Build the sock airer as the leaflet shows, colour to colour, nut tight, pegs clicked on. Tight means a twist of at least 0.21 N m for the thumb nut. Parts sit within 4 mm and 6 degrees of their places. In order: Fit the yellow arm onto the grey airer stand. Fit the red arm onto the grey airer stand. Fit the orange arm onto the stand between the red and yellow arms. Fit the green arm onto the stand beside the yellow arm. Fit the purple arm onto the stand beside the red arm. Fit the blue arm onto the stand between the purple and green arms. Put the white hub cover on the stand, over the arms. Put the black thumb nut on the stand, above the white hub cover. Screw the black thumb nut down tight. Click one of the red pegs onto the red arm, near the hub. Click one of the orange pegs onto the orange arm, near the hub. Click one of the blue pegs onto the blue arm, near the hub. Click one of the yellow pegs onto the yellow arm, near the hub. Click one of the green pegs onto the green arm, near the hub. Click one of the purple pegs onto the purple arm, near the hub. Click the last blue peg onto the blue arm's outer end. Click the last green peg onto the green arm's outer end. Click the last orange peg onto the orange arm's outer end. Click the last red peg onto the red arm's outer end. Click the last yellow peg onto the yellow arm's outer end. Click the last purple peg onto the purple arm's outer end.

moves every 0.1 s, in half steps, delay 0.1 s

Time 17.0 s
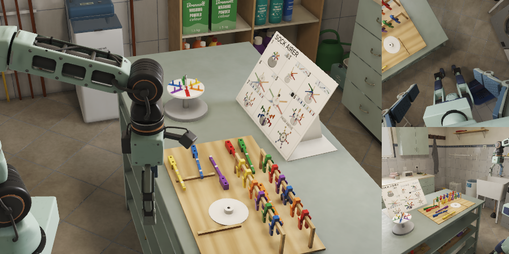C534 R478694476501600500502500400138e392609475

hold
B500501500
B501503501
B501507503
B502510504
B502513505
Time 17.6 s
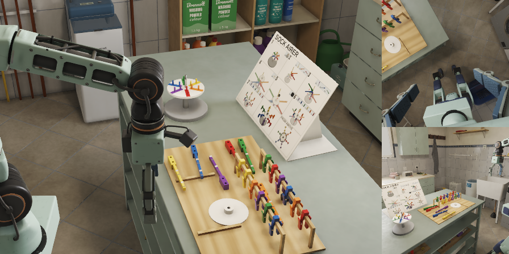C534 R478694477501600500503500400138e392609476

B503516506
B504520507
B504522508
B504524509
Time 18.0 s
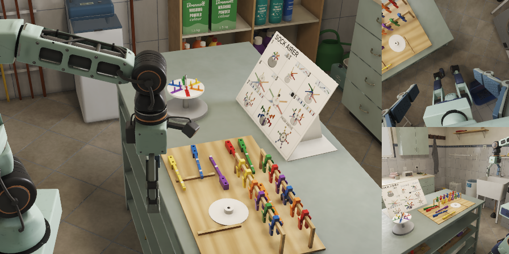C534 R480694486501600500505500400138e393609483

B505527510
B506529511
B506531512
B506533512
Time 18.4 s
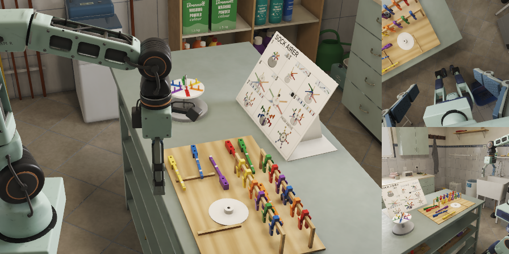C534 R481694501501600500508500400138e395609495

B506536513
B506537514
B506538514
B507538514
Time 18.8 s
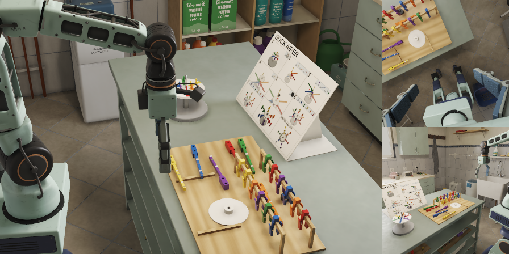C534 R483694520501600500512500401138e396609510

B507539515
B507539515
B507540515
B507539514
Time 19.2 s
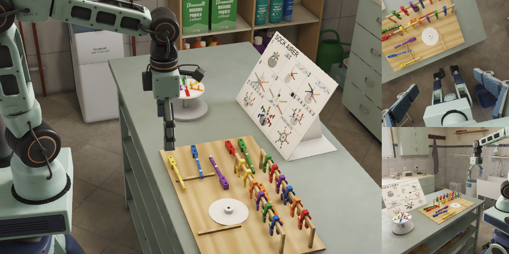C534 R483694541501600500516500401138e398609528

B507538514
B507537514
B506536514
B506535513
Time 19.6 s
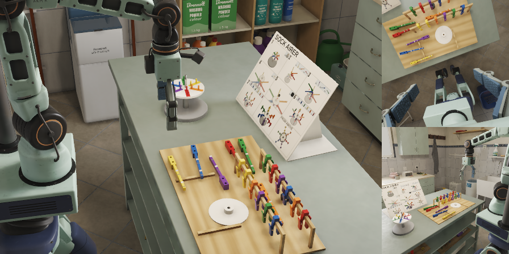C534 R483694562501600500520500402138e398609545

B506533512
B506531511
B505529511
B504527510
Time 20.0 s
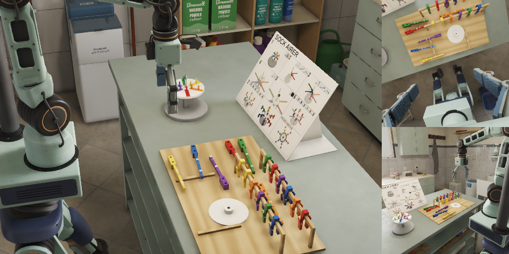C534 R482694580501600500524500403138e398609560

B504524509
B504521508
B504518507
B503516506
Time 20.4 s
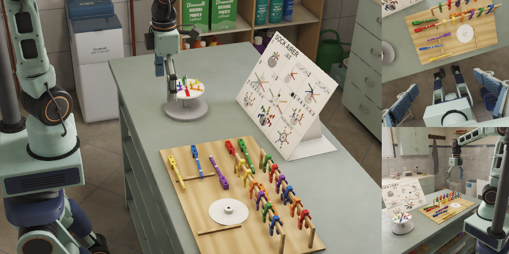C534 R481694593501600500527500404138e397609571

B502513505
B502509503
B501506502
hold
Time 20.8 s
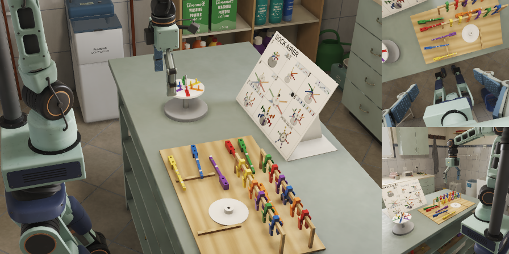C534 R480694600501600500528500404138e397609577

hold
hold
hold
hold
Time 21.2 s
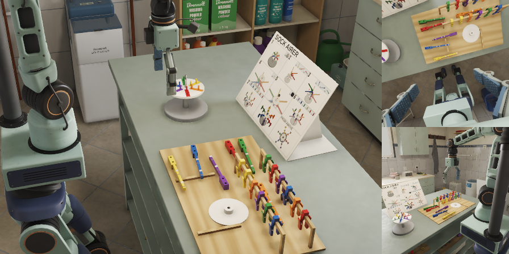C534 R480694601501600500528500404138e396609577

R502526504500518500488
R505556504500538500465
R507588510500560500500
R508608511500576500460
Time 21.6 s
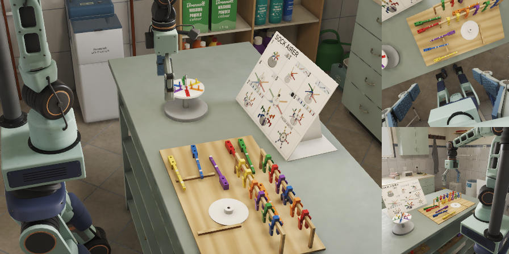C534 R480700602500600500515500401130e398609579

R508618511500582500462
R510620510499584498460
R511622512499586498466
R511622512499586498460
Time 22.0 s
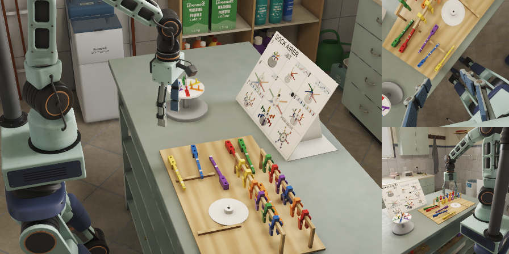C534 R482722604499600500464499407082e410609590

R510616510501582497474
R509608509501576497479
R506584508501562497500
R506554506501540497500e539524538
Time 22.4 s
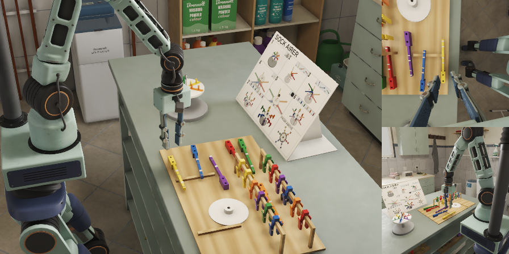C534 R485751607499600499412499453028e428615605

R501528502501522497500e519514524
Re506504506
hold
R500500500
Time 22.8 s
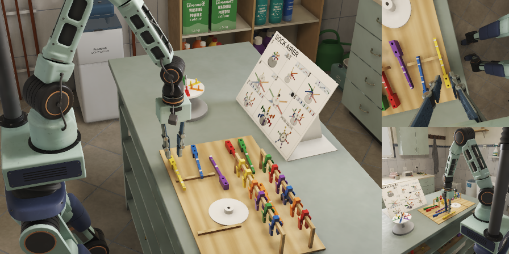C534 R485759608500600500404500471025e434618610

R502506499
R505530493
R508556489
R507562492500498500500
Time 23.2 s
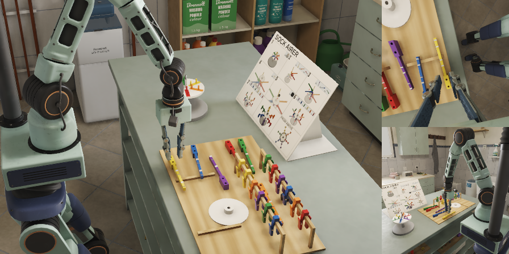C534 R486762607500600500404500470025e436619611

R503552496
R499528498
hold
hold
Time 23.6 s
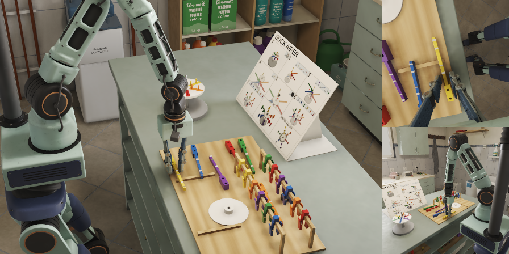C534 R487773606500600500405500470025e446625612

R500498500500500500476
hold
hold
hold
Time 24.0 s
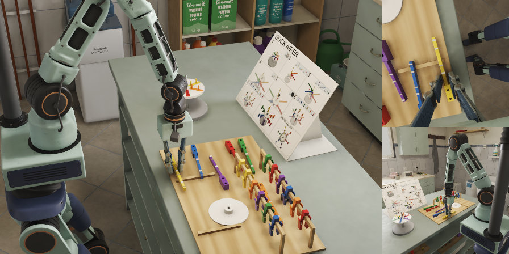C534 R487772606500600500405500470016e446625612

hold
hold
hold
hold
R501470502
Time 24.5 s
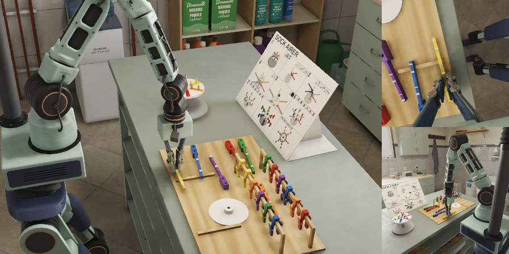C534 R487772606500600500405500470007e446625612

R502434504
R502398512
R505380522
R511372542
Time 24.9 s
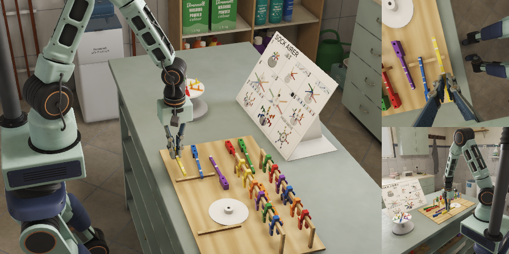C534 R487756608501600500405501470007e435619610

R513384559499494503500
R519396583499468503500
R521414604501438502500
R524442618500422500500
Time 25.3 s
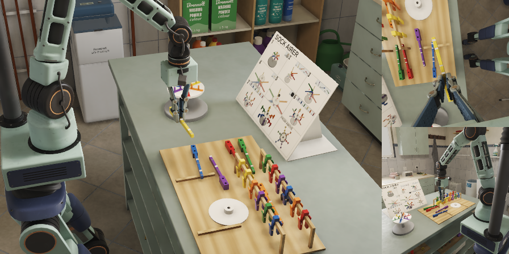C534 R490731622500600500411500454007e420612605

R528464630500416500500
R528484634501416502500
R527494635503416501500
R527500635504416500500
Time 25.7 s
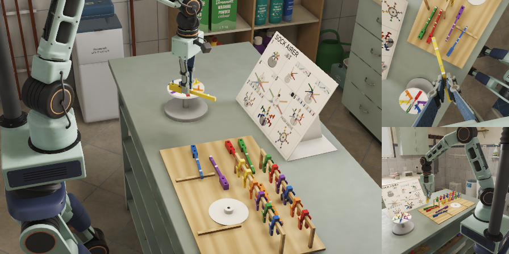C534 R496724650499600499455499411007e424616614

R529502639504416500500
R529506636502418499500
R528508634502416499500
R527516633504416498500
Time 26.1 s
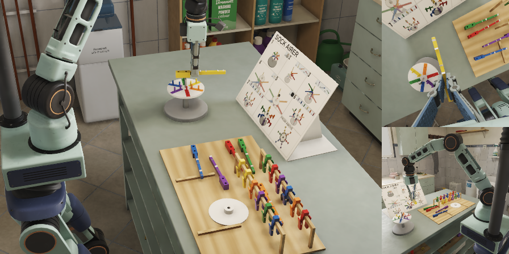C534 R502724680499600499517499401007e435626628

R527528631504420500500
R525550620503446501500
R522568601502474499500
R513572568504490498500
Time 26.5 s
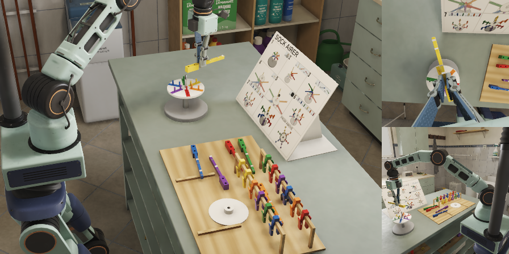C534 R507730704499600499560500420007e447646643

R505558531504498498500
R502532508
hold
hold
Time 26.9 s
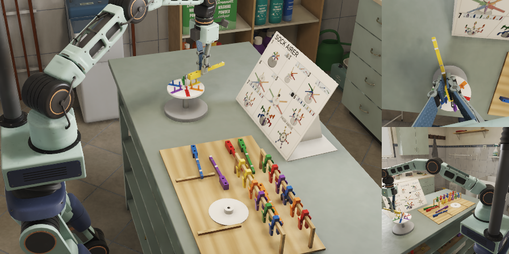C534 R508742714500600500564500423007e451658649

hold
hold
R501500502
R501504502
R501508502
